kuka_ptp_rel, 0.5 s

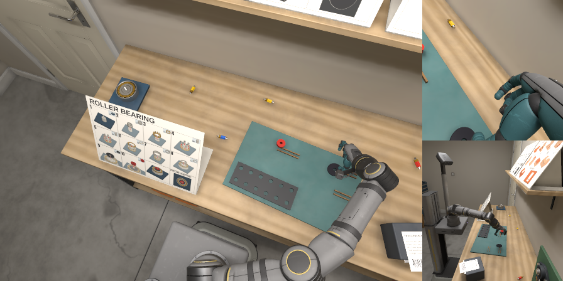R joints 66 64 66 53 -29 60 -38, 567 -286 989, -2 9 -100, 98 22 0, 37, tips 13 5 95, 13 73 96, 5 37 62. Torso joints 544. Base. Camera 174 -17 1871, 32 18 -93, 36 -93 -5

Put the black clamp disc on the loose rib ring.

PTP_REL {A1 0.79, A2 1.84, A3 -0.62, A4 -1.41, A5 0.38, A6 0.18, A7 -2.70}
